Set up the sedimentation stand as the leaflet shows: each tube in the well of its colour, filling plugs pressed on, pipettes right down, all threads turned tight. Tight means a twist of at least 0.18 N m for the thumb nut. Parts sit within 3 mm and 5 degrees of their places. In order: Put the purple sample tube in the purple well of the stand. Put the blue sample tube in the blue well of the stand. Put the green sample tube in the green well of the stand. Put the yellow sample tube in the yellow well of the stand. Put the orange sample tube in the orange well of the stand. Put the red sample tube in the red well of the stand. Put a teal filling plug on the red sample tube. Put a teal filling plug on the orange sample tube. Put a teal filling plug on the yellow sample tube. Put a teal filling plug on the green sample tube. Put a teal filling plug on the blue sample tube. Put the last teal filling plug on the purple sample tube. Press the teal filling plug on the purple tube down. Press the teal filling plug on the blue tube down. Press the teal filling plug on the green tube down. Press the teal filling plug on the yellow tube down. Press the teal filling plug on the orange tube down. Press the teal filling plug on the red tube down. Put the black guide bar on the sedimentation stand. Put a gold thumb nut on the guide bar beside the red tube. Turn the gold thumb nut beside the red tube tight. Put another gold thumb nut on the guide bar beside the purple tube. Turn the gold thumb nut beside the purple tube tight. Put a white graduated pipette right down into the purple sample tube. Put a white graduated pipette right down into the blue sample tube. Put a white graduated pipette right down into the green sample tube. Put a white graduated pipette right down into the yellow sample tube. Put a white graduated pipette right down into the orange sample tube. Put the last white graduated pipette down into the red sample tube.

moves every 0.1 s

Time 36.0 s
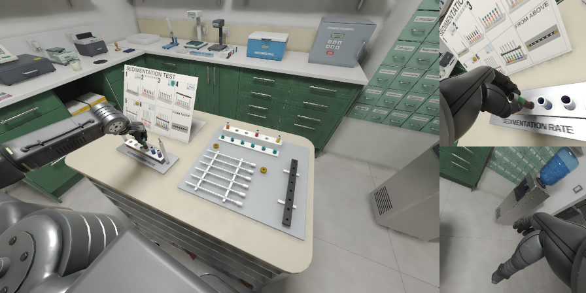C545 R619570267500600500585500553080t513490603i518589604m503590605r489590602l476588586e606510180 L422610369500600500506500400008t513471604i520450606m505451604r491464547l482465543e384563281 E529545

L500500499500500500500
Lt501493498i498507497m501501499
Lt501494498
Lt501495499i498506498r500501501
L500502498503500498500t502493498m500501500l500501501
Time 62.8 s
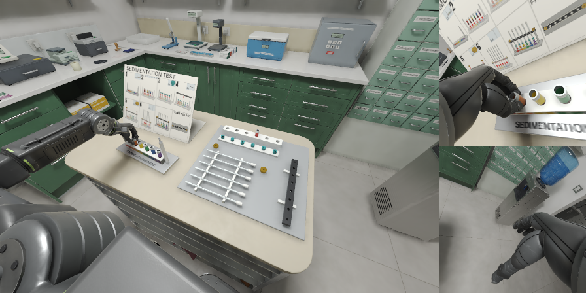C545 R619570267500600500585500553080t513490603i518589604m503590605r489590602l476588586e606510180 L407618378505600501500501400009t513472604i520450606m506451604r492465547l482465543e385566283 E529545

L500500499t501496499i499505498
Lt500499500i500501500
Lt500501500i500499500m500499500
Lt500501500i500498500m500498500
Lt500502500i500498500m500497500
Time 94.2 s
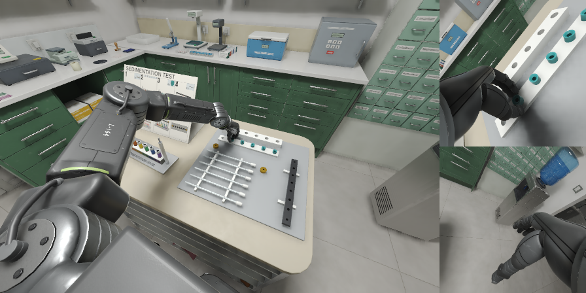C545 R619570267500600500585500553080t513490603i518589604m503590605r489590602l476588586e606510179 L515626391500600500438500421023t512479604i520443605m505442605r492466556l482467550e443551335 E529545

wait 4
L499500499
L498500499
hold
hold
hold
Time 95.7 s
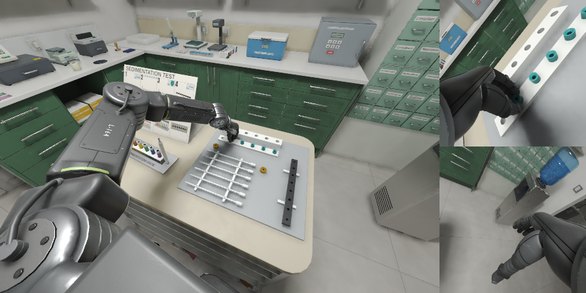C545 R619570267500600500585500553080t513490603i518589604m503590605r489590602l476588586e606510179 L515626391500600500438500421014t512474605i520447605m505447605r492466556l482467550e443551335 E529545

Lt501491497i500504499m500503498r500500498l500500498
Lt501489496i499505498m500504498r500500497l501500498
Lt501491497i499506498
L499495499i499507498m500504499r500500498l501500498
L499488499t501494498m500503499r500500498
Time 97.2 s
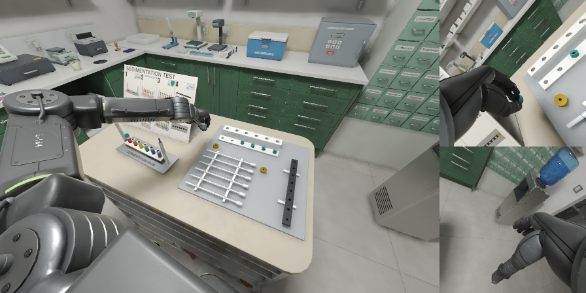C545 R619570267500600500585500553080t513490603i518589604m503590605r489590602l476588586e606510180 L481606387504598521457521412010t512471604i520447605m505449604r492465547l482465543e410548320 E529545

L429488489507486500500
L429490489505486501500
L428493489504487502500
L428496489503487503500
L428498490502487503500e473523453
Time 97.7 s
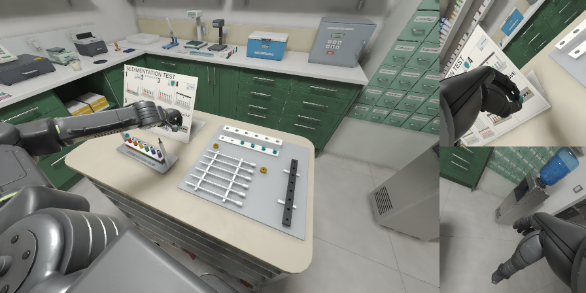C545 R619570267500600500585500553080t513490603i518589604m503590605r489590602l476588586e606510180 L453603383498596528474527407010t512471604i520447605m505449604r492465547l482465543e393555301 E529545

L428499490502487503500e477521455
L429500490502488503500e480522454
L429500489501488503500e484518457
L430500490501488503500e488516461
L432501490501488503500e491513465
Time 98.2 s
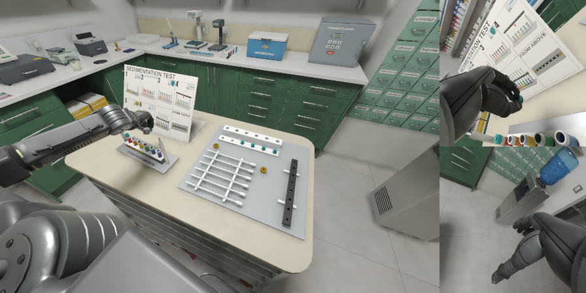C545 R619570267500600500585500553080t513490603i518589604m503590605r489590602l476588586e606510180 L425602380490595529488528405010t512471604i520447605m505449604r492465547l482465543e385563283 E529545

L439504491500489503500t502491498r499499500e493509471
L448509493497491503500e496505481
L463512495495493503500
L478514497494496502500t502492497i499506498
L490512498t502493498i499505499m500502500
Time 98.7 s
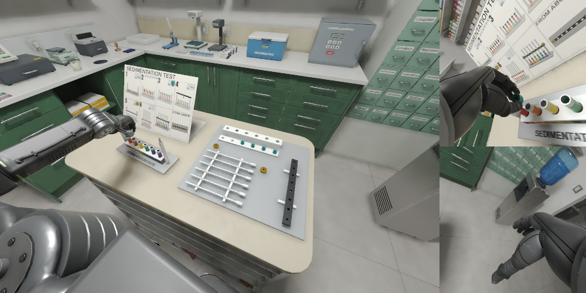C545 R619570267500600500585499553080t513490603i518589604m503590605r489590602l476588586e606510180 L408607378485596523497523403010t512471604i520447605m505450604r491464547l482465543e383565276 E529545

Lt501497499i500503499m500499500
L499503499i500504499m500500499r500500501l500501501
Lt501497499r500501502l500501502
Lt501496499i499504499m500501500
Lt501494498i499505498
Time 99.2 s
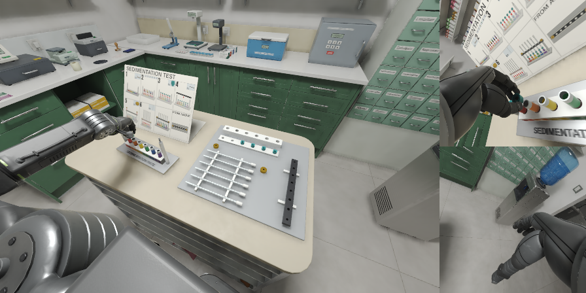C545 R619570267500600500585500553080t513490603i518589604m503590605r489590602l476588586e606510180 L407608378484596522498522402011t513472604i520447605m505449604r491465549l482466545e383565276 E529545

Lt501493498m500502500
Lr500499499l500499499
Lt502492498i499506499m500503499r500499498
L501499499
Lm500502499l501500499
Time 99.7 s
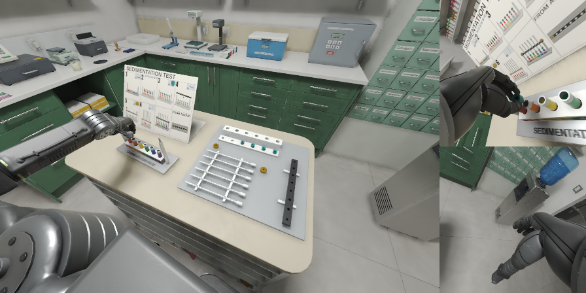C545 R619570267500600500585500553080t513490603i518589604m503590605r489590602l476588586e606510180 L407608378484596522498522402010t513472604i520448605m505450605r491464548l481465544e383565276 E529545

Lt501493498
Lt501494498i499505498m500501499
Lt501495499i499504499
Lr500500501l500500501
Lm500501500
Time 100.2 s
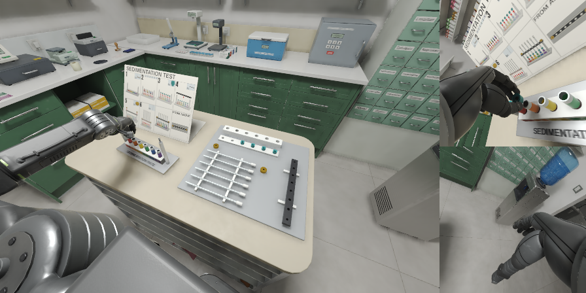C545 R619570267500600500585500553080t513490603i518589604m503590605r489590602l476588586e606510180 L407608378484596522498522402011t513472605i520448606m505450604r491464548l482465543e383565277 E529545

L500499498500500499500i499505498
L499502497500501495500
L497505496501502491500t501496499i499504499m500501500r500501501l501501501
L497506497501502491500m500499500
L498505497
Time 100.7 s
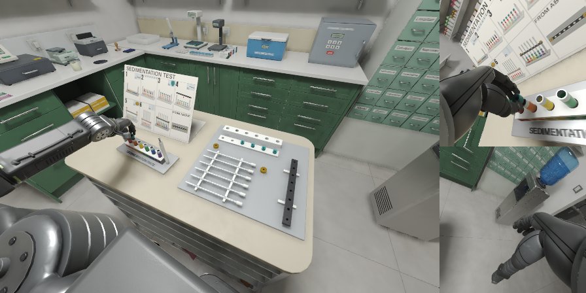C545 R619570267500600500585500553080t513490603i518589604m503590605r489590602l476588586e606510180 L407610377492597523497523403012t513472605i520447606m505449605r492465549l482466545e383565275 E529545

L500503497r500500501l500500501
L501502497i500503499m500501500
L502501497
L501501497499500499500
L500501499494500496500
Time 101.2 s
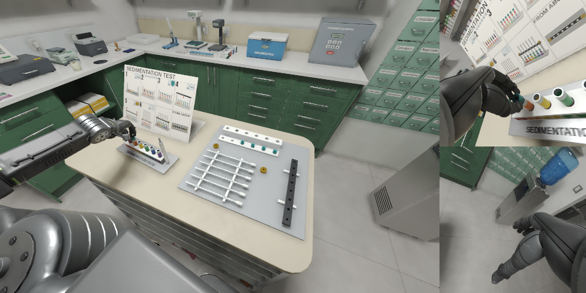C545 R619570267500600500585500553080t513490603i518589604m503590605r489590602l476588586e606510180 L407611376494597522498522403012t513472605i520447605m505449605r492465550l482466546e383566274 E529545

L498501502489500492500
L496502504485500489500
L496501505485500488500
L497500503489500491500
hold
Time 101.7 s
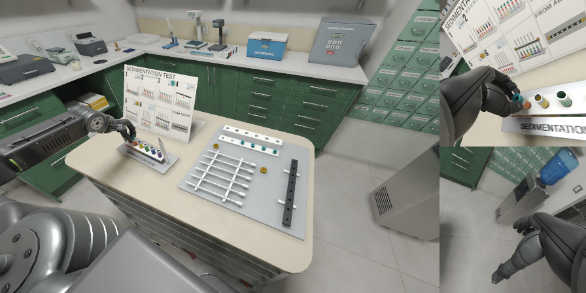C545 R619570267500600500585500553080t513490603i518589604m503590605r489590602l476588586e606510180 L407612377507600505500505400011t513472605i520447605m505449605r492465550l482466546e384562279 E529545

hold
L500499499499500500500
hold
hold
hold
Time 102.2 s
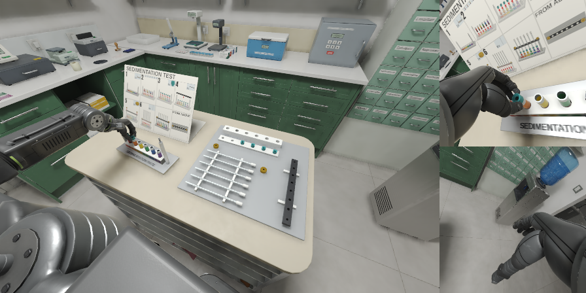C545 R619570267500600500585500553080t513490603i518589604m503590605r489590602l476588586e606510180 L407612378508600503499504400011t513472605i520447605m505449605r492465550l482466546e384562281 E529545

Lt501497499
Lt500499500i500501500
Lt500501500i500499500m500499500
Lt500501500i500498500m500498500
Lt500502500i500498500m500497500
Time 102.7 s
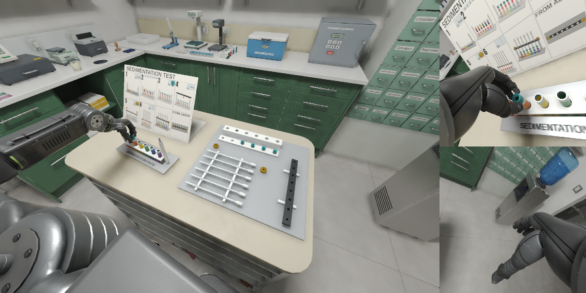C545 R619570267500600500585500553080t513490603i518589604m503590605r489590602l476588586e606510180 L407612378508600504499504400014t512474605i520446606m505448605r492465550l482466546e384562281 E529545

Lt500503500i500497500m500497500
Lt500506500i500496500m500495500r500500501l500500501
Lt500504500i500497500r500500502
Lr500500503l500500502
Lr500500502
Li499500500r500500502
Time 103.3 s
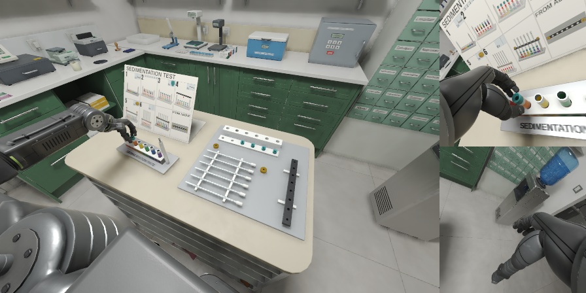C545 R619570267500600500585500553080t513490603i518589604m503590605r489590602l476588586e606510180 L407612378508600504500504400024t512479605i520442606m505442605r492465553l482466548e384562281 E529545

Ll500500501
L500498499l500500501
L500492499502500500500r500500501
L502485499503500500500
L509477499505502500500r500501501l501500501e499505494
L520474499506503500500
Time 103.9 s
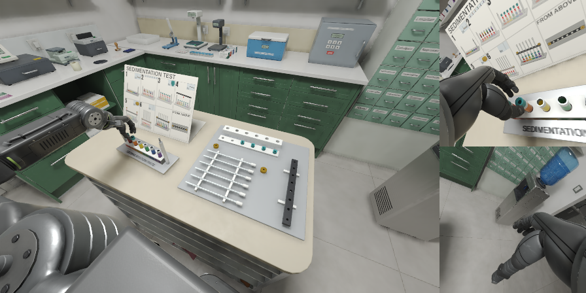C545 R619570267500600500585500553080t513490603i518589604m503590605r489590602l476588586e606510180 L408607378508599507499507400024t512479605i520442606m505442605r492466555l482466549e384562280 E529545

L537477500506506500500
L553484502506508500500l500501501
L565491503504510501500
L571496504503512501500
L574498504503512501500
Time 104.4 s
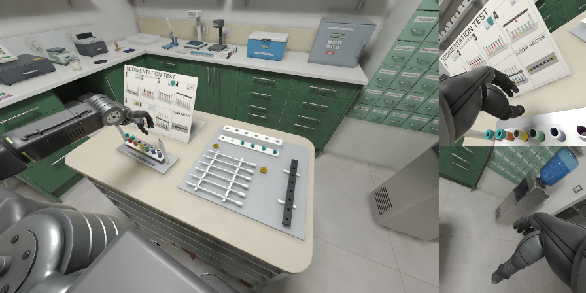C545 R619570267500600500585500553080t513490603i518589604m503590605r489590602l476588586e606510180 L430602380507599512487513402024t512479605i520442606m505442605r492466555l482467550e385560285 E529545

L575499503503512500500
L575500503503512500500
L575501503502513500500
L575502503502513500500
L575503503501513500500
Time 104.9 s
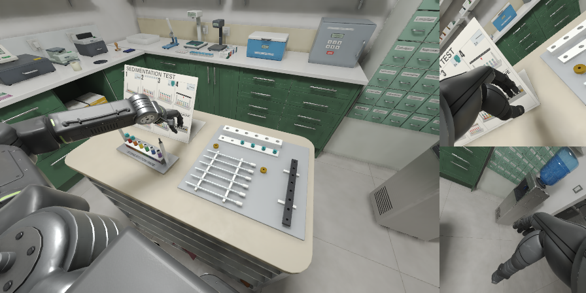C545 R619570267500600500585499553080t513490603i518589604m503590605r489590602l476588586e606510180 L460603381509599514470516406024t512479605i520442606m505442605r492466555l482467550e392555301 E529545

L575505504500513501500e538484546
L574508504499514502500e543483547
L574510504498514502500e548484546
L573511504497514503500e554485544
L574512504496514504500
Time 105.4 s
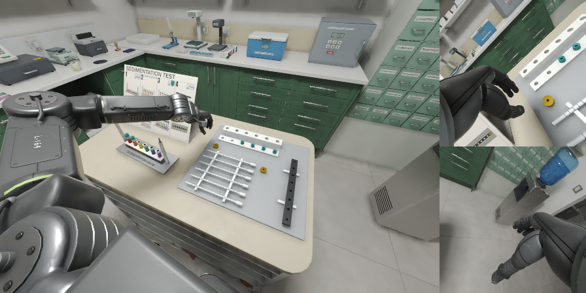C545 R619570267500600500585499553080t513490603i518589604m503590605r489590602l476588586e606510180 L489607383508599510452512413024t512479605i520442606m505442605r492466555l482467550e409548319 E529545

L574512505496514504500
L574513505496514505500
L573515505495514505500
L568519504496513505500e570502523
L559525503497511504500e564508517
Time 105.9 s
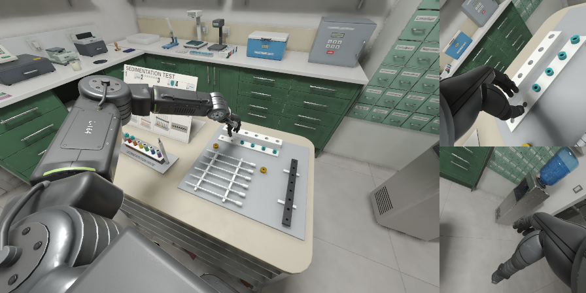C545 R619570267500600500585500553080t513490603i518589604m503590605r489590602l476588586e606510179 L518613385502600501436502423024t512479605i520442606m505442605r492466555l482467550e436546333 E529545

L542531502498508503500e550515511
L525533501499505501500e533517506
L511529501
L503522501
L500514500
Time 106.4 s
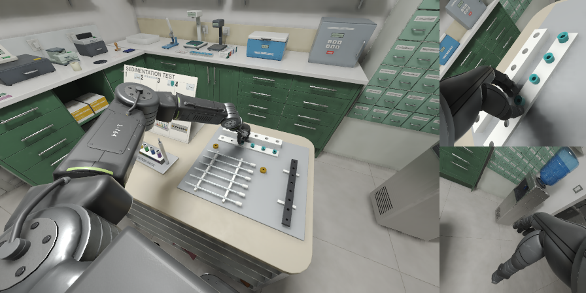C545 R619570267500600500585500553080t513490603i518589604m503590605r489590602l476588586e606510179 L527625386500600500432500427024t512479605i520442606m505442605r492466555l482467550e449552336 E529545

hold
hold
hold
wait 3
L498499500
hold
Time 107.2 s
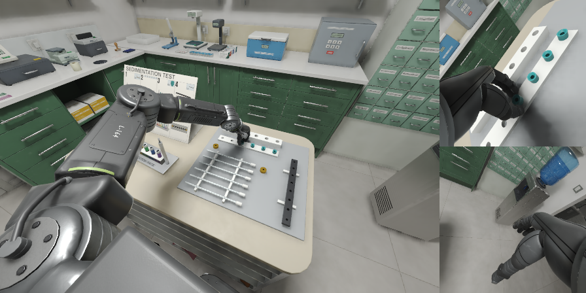C545 R619570267500600500585500553080t513490603i518589604m503590605r489590602l476588586e606510179 L527626386500600500432500427024t512479605i520442606m505442605r492466555l482467550e450553336 E529545

hold
hold
Lt500496500i500504500m500502501
Lt500494500i500506500m500504501
Li500506500m500505500
Lt500498500i500503500
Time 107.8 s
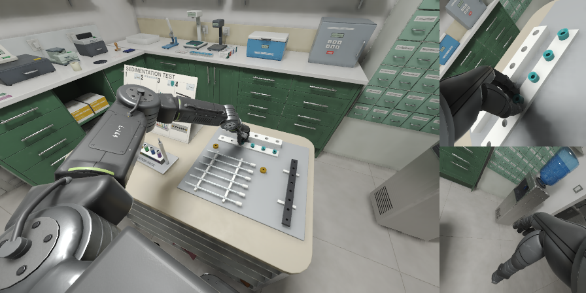C545 R619570267500600500585500553080t513490603i518589604m503590605r489590602l476588586e606510179 L526626386500600500432500427015t512474605i520447606m505446606r492466555l482467550e450553336 E529545

Lt501495499i500503499m500503499l500500499
Lt501490497i500505498m500504498r500500498l501500498
L499498499t502488496i499506498m500504498
L499492499r500500497l501500498
L498484499t502490497i499508498m500504499l501500498
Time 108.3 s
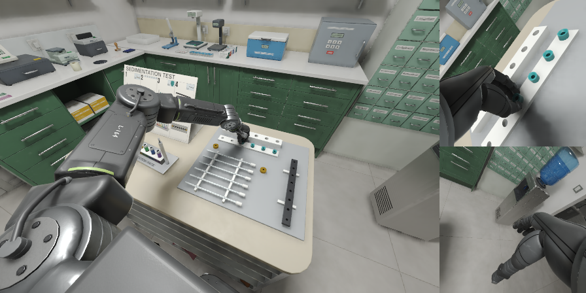C545 R619570267500600500585500553080t513490603i518589604m503590605r489590602l476588586e606510179 L526626386500600500432500427010t512471604i520447606m505449604r492466553l483467548e449553336 E529545

L493473498501499500500r500500498
L485466497502497499500r500500498l500500498
L468465495504493498500t501494498i498506498m500501499r500500498l500500498
L452469492507489497500t502495499i498505499m500501500r500500498e449484487
L438475490509486497500r500499498l500499499
